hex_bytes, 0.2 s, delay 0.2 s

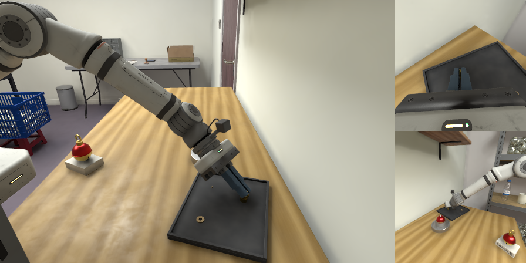R 105 363 432, 62 63 -46, -59 0 -81, 4. Camera 1272, -1 43 90, 100 1 0

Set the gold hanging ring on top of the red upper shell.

8D77CD6C182B7FE7DAFFE
